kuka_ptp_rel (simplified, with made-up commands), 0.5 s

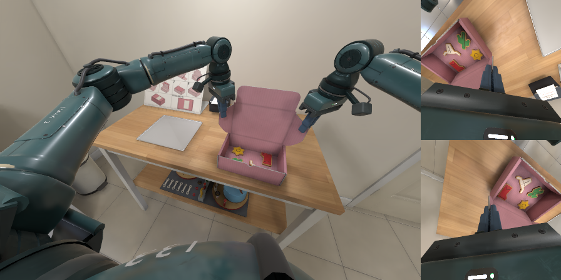R joints 94 29 -77 76 89 -97 5, 562 -144 182, 11 9 -99, -67 74 0, 2. L joints 99 27 -86 71 96 -92 -3, 573 133 180, 9 -10 -99, 74 67 0, 2. Torso joints 309. Base. Head 19 40. Camera 110 27 446, 73 24 -64, 32 -95 0

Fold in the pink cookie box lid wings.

R: PTP_REL {A1 1.04, A2 -1.18, A3 -1.35, A4 2.90, A5 -1.42, A6 -0.32, A7 24.20}
R: GRIP(0.2)
L: PTP_REL {A1 0.76, A2 -0.66, A3 -0.53, A4 4.01, A5 -2.02, A6 -0.12, A7 24.89}
L: GRIP(0.0)
SET_torso({t1 -1.8})
